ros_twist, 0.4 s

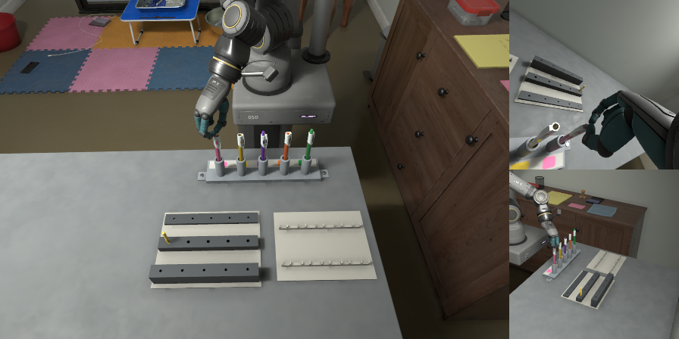R 386 -122 145, 8 -6 -99, 77 -63 10, 0, tips 15 30 91, 17 43 92, 6 37 56. Base. Camera 839 -30 602, -62 -1 -79, 0 100 -2

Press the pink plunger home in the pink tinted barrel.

twist: {linear: {x: 0.000, y: 0.000, z: -0.011}, angular: {x: 0.00, y: 0.00, z: 0.00}}
gripper: {position: 0.000}
thumb: {thumb_x: 0.001, thumb_y: 0.008, thumb_z: -0.006}
index: {index_x: 0.002, index_y: -0.006, index_z: -0.006}
middle: {middle_x: 0.000, middle_y: 0.002, middle_z: -0.005}
cmd_vel: {linear: {x: 0.000, y: 0.000}, angular: {z: 0.000}}
